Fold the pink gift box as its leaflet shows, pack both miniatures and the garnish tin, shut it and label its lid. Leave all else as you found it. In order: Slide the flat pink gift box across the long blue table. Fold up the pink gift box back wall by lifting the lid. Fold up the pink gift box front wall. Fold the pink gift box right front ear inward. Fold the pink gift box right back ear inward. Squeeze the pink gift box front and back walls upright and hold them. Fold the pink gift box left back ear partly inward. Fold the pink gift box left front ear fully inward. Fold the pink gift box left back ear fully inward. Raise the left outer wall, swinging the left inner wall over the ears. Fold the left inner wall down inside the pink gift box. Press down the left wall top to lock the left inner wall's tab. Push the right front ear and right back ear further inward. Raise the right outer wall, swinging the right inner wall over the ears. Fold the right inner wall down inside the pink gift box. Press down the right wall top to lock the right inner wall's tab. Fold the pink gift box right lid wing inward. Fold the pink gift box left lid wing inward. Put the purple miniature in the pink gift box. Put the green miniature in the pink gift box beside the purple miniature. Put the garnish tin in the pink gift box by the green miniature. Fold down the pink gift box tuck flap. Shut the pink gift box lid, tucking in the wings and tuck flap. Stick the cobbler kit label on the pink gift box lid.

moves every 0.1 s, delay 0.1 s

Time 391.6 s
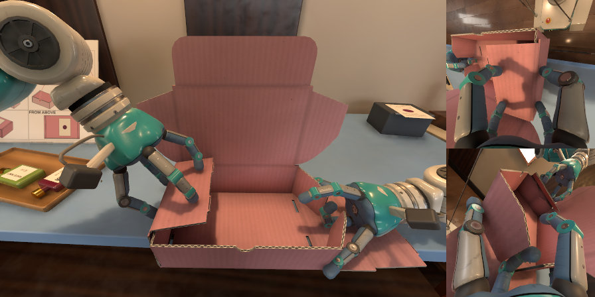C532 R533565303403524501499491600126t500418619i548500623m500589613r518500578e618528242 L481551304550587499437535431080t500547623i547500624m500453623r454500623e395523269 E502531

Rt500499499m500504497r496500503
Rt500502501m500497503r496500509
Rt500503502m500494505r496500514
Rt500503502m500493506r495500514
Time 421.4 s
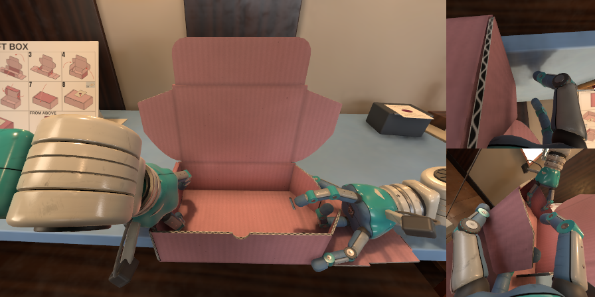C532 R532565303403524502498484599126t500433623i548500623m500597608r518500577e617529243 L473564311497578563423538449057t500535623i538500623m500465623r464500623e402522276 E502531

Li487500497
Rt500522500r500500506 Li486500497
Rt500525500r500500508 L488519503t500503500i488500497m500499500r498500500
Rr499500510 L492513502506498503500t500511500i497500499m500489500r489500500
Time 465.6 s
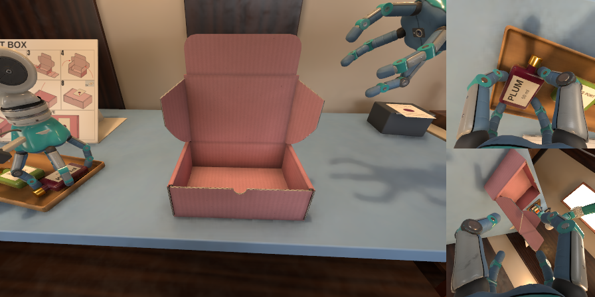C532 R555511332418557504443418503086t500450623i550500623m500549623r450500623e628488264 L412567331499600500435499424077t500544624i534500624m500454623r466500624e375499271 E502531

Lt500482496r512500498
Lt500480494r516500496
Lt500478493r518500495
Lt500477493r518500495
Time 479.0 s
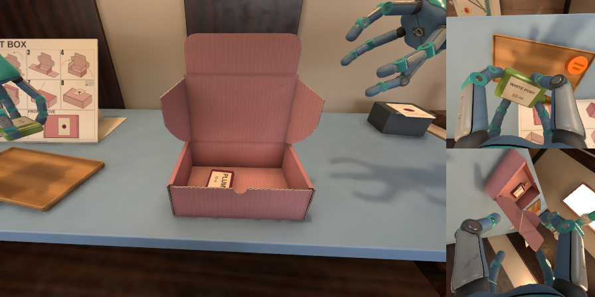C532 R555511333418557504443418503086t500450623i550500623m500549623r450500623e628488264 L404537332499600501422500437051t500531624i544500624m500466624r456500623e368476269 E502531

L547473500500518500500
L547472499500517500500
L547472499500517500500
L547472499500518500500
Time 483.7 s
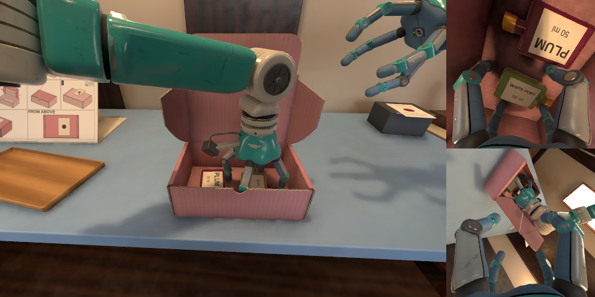C532 R555511333418557504443418503086t500450623i550500623m500549623r450500623e628488264 L514568324501600501409500541090t500557621i558500623m500453624r440500623e451497291 E502531

Lt500483503i493500501r509500501
Lt500488502
Li498500500r502500500
hold
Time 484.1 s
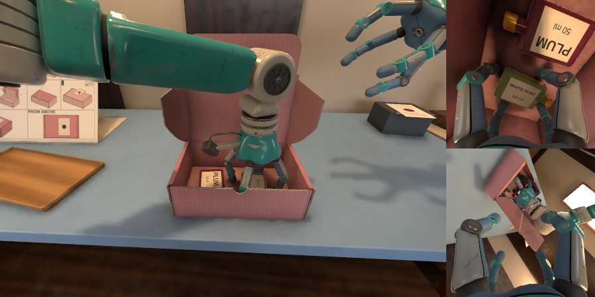C532 R555511333418557504443418503086t500450623i550500623m500549623r450500623e628488264 L514568324501600501409500542070t500542624i551500624m500459624r448500624e451497291 E502531

Lm500500499
hold
L500497499t500498499i496500500m500501499r504500500
L500484499i489500500r512500500
L499469499t500490498i487500500m500513498r513500500
L499456499t500499500i498500500m500501500r502500500
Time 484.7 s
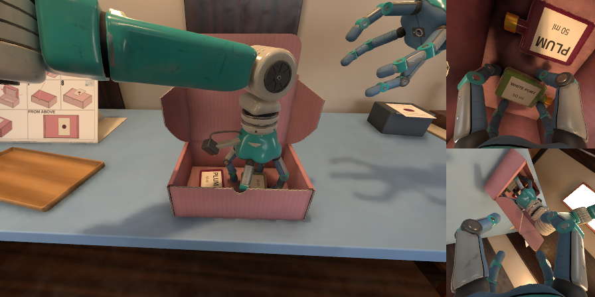C532 R555511333418557504443418503086t500450623i550500623m500549623r450500623e628488264 L514565324501600501409500542067t500540623i547500623m500460623r452500623e451495292 E502531

L500450498i498500500m500501500r502500500e494472510
L500446498t500505501i499500500m500495501r501500500
L498445498r503500500
L490447498
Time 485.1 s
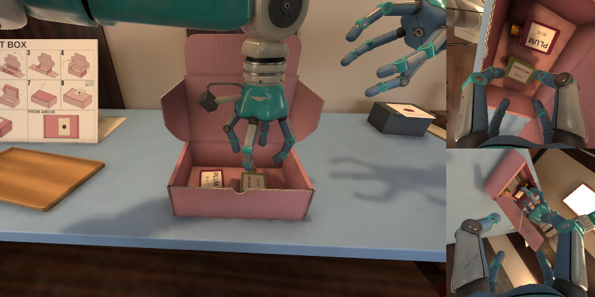C532 R555511333418557504443418503086t500450623i550500623m500549623r450500623e628488264 L514542324501600501409500541063t500539623i541500623m500462623r458500623e446482297 E502531

L481450496
L471455495
L463460494
L459464494
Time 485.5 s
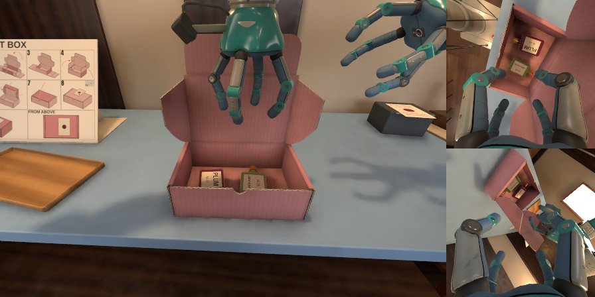C532 R555511333418557504443418503086t500450623i550500623m500549623r450500623e628488264 L507524323501600501409500541065t500540623i540500623m500461623r460500623e438475299 E502531

L457467496
L454476502500496501500e460487497
L451485508500492501500e458491494
L449492513499491500500e459497492
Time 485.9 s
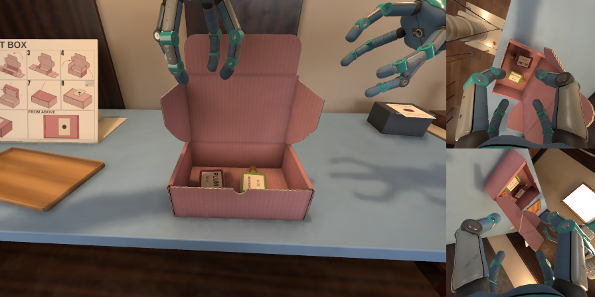C532 R555511333418557503443418503086t500450623i550500623m500549623r450500623e628489264 L488511322500600501408500539065t500540623i540500623m500461623r460500623e420469299 E502531

L448497515499490500500e461501490
L448499515500490500500e462500488
L449500514500490500500
L448504512500490500500
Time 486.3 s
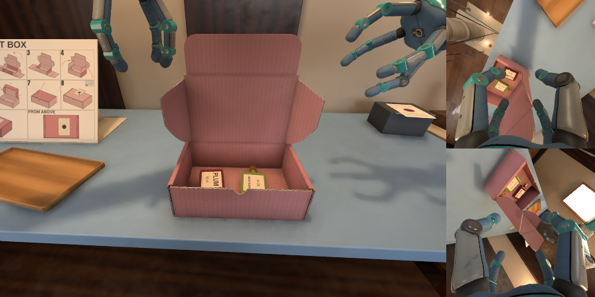C532 R555511333418557503443418503086t500450623i550500623m500549623r450500623e628488264 L465509329500600501403500525065t500540623i540500623m500461623r460500623e402468294 E502531

L448508509500490501500
L449513505500490501500
L450516502500490500500
L450518501500490500500
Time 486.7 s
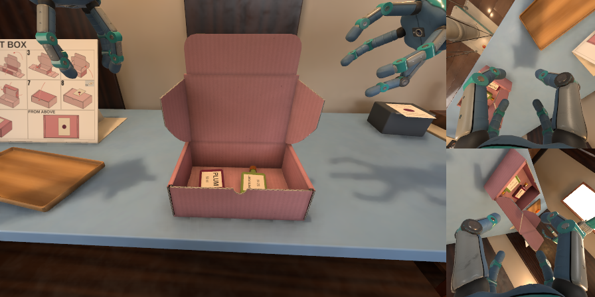C532 R555511333418557504443418503086t500450623i550500623m500549623r450500623e628488264 L440514333500600500400500509065t500540623i540500623m500461623r460500623e384470285 E502531

L450518501501490500500
L450518501501490500500
L450518501500490500500
L449518501500490500500e480500479
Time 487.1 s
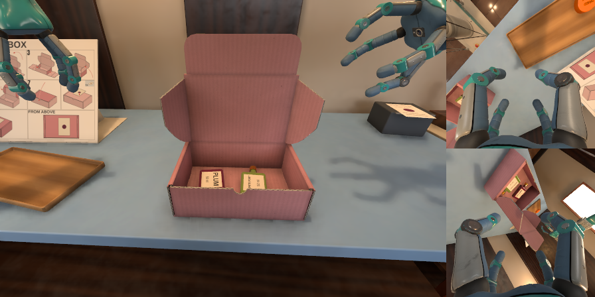C532 R555511333418557504443418503086t500450623i550500623m500549623r450500623e628488264 L419523334500600501400500493065t500540623i540500623m500461623r460500623e373473275 E502531

L450518500500490500500
L450518500500490500500
L450518501500490500500
L450518501500490501500
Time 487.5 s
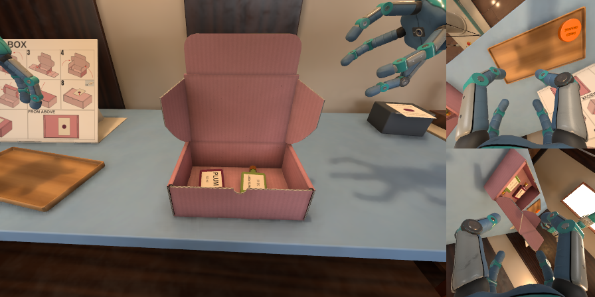C532 R555511333418557504443418503086t500450623i550500623m500549623r450500623e628488264 L399530334500600500402500480065t500540623i540500623m500461623r460500623e367473269 E502531

L450518501500490501500
L449518501500490500500
L450518501501490500500
L450519500501490500500
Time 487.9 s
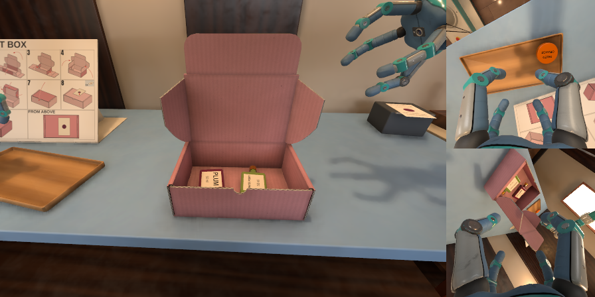C532 R555511333418557504443418503086t500450623i550500623m500549623r450500623e628488264 L377539335500600500406500466065t500540623i540500623m500461623r460500623e364476264 E502531

L453517500500491500500
L471510500500494500500
hold
hold
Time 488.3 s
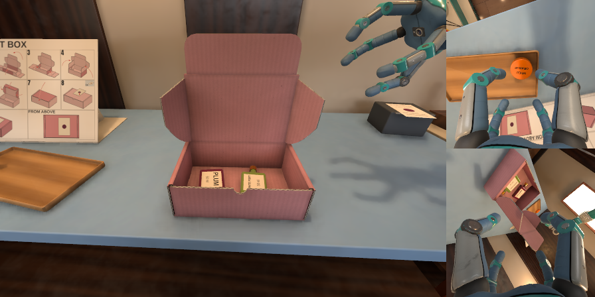C532 R555511333418557504443418503086t500450623i550500623m500549623r450500623e628488264 L359546335500600500411500454065t500540623i540500623m500461623r460500623e364479264 E502531

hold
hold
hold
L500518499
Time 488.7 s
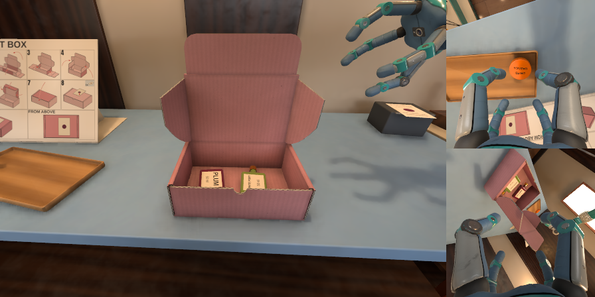C532 R555511333418557504443418503086t500450623i550500623m500549623r450500623e628488264 L359546335500600500411500454065t500540623i540500623m500461623r460500623e364479264 E502531

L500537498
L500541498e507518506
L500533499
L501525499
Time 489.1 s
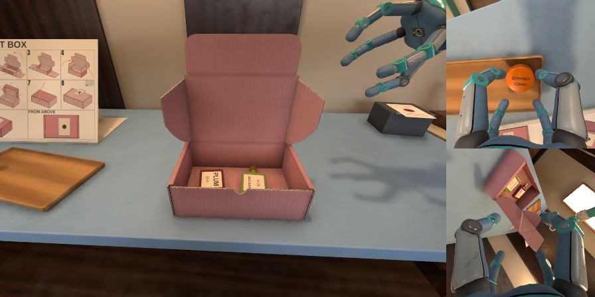C532 R555511333418557504443418503086t500450623i550500623m500549623r450500623e628489264 L359560335500600500411500454065t500540623i540500623m500461623r460500623e366485265 E502531

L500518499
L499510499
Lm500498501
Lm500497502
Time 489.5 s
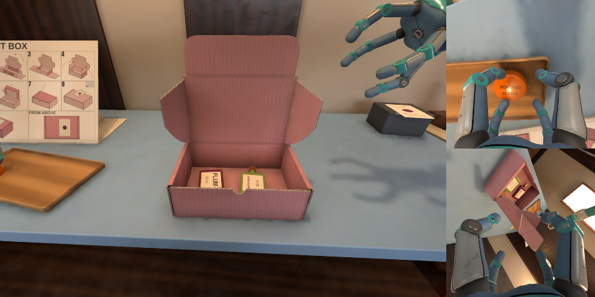C532 R555511333418557504443418502086t500450623i550500623m500549623r450500623e628489265 L359565336501600502411502454064t500540623i540500623m500462621r460500623e367489267 E502531

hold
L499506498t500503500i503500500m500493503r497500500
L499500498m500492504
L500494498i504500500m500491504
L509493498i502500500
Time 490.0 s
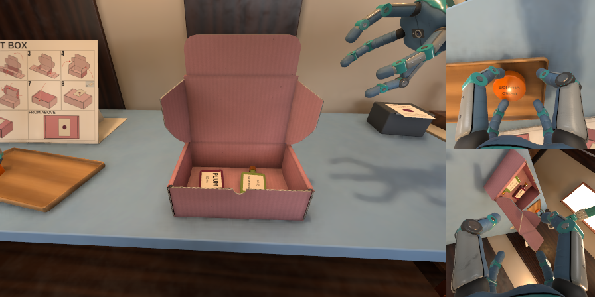C532 R555511333418557504443418503086t500450623i550500623m500549623r450500623e628489265 L359564335501600501411501454069t500542623i542500623m500459623r458500623e367489266 E502531

L517496498m500495501
L513505498i499500500m500501499
L504512498m500503498
L500511498m500504499
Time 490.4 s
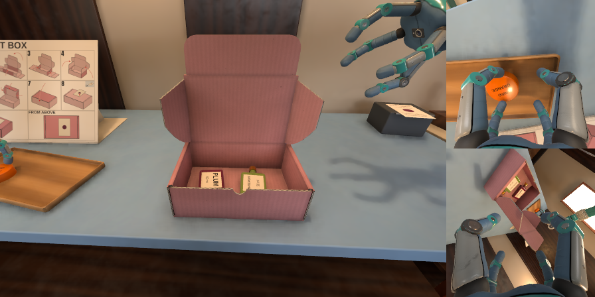C532 R555511333418557504443418502086t500450623i550500623m500549623r450500623e628489265 L364565335500600502411501454074t500543623i543500623m500455623r457500623e367489266 E502531

L499510498m500503500
Lm500504501
hold
L498507497
L498500497m500504502
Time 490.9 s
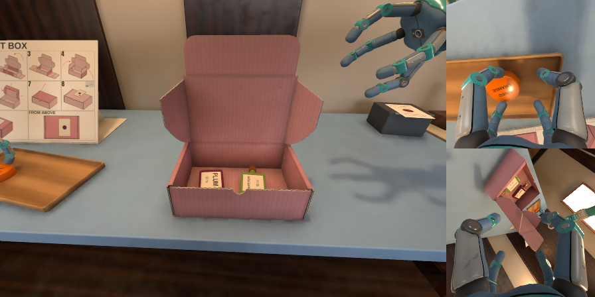C532 R555511333418557504443418502086t500450623i550500623m500549623r450500623e628489265 L364565336502600502411503454073t500543623i542500623m500456622r457500623e367489266 E502531

L498491497
L499484498
L501479499m500502501
L509484498m500499500
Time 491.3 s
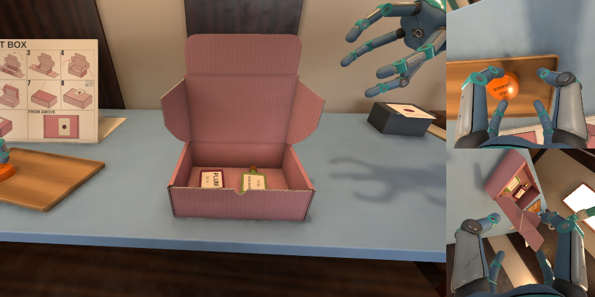C532 R555511333418557503443418503086t500450623i550500623m500549623r450500623e628489264 L364562335500600501411501454070t500543623i542500623m500459624r457500623e366487265 E502531

L516492499
L519496499
L519496499
L512497498
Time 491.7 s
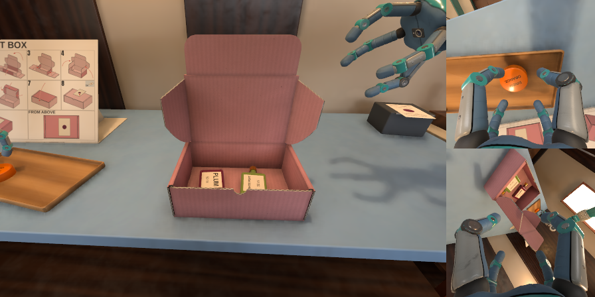C532 R555511333418557504443418503086t500450623i550500623m500549623r450500623e628489264 L371558334500600501411500454071t500543623i542500623m500458624r457500623e365485264 E502531

hold
hold
hold
L499510501e503503504
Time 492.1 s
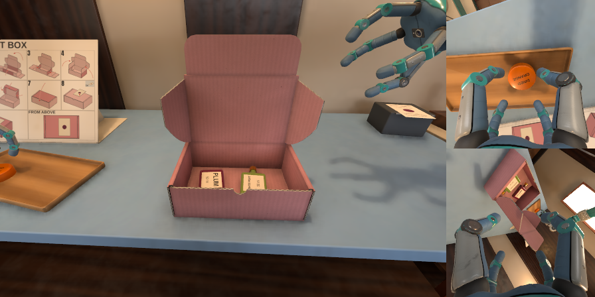C532 R555511333418557504443418503086t500450623i550500623m500549623r450500623e628489264 L373558334500600501411500454071t500543623i542500623m500458624r457500623e365485264 E502531

L497520501
L498522501
L499517500
L500509499
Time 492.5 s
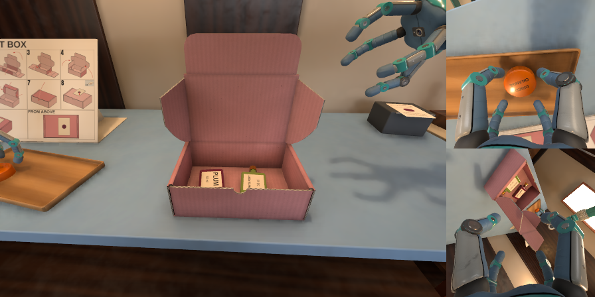C532 R555511333418557504443418503086t500450623i550500623m500549623r450500623e628488264 L372565335500600500411500454071t500543623i542500623m500458624r457500623e367488266 E502531

hold
hold
hold
Lt500487500i487500500m500512500r513500500
hold
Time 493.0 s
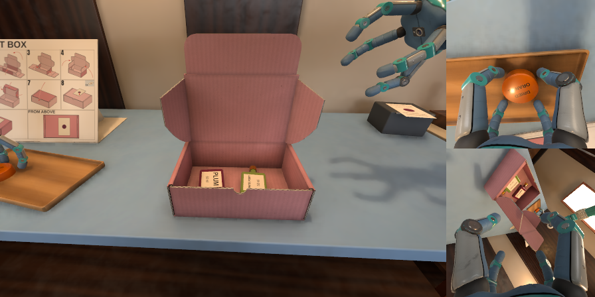C532 R555511333418557504443418503086t500450623i550500623m500549623r450500623e628488264 L372567335500600501411500454071t500542623i542500623m500458624r458500623e368489266 E502531

hold
Li494500499m500506499
Lt500494499i493500499m500509498r507500499
Lt500492498i490500498m500513497r510500498
Lt500490497i487500497m500516496r513500497
Lt500489496i484500496m500518495r515500496
Lt500487495i482500494m500518494r517500494
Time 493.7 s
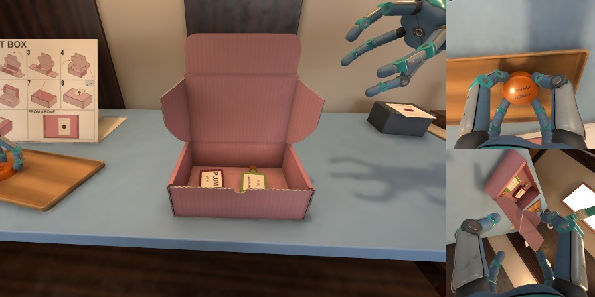C532 R555511333418557504443418503086t500450623i550500623m500549623r450500623e628488264 L372567335500600501411500454051t500532624i532500624m500467624r467500624e367489266 E502531

Lt500486494i482500494r518500494
hold
hold
L500488499
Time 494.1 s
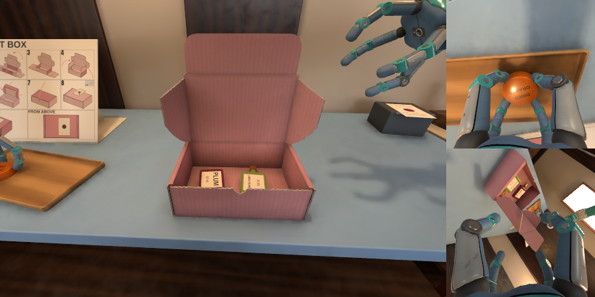C532 R555511333418557504443418503086t500450623i550500623m500549623r450500623e628488264 L372567335500600501411500454051t500531623i532500624m500467624r468500624e367489266 E502531

L500475499
L501459499
L504451499
L517453499500499500500
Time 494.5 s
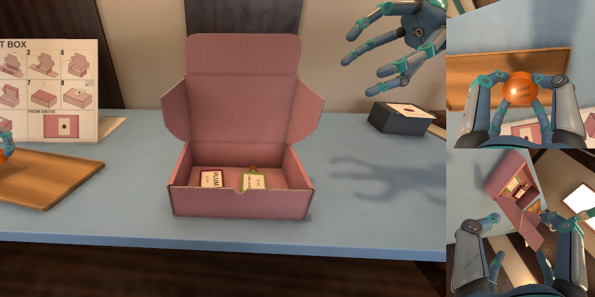C532 R555511333418557504443418503086t500450623i550500623m500549623r450500623e628488264 L372554335500600501411500454051t500531623i532500624m500467624r468500624e365484265 E502531

L532461498500498500500
L543468498500497500500
L547473498499497500500e506491509
L549477498499497500500e509492513
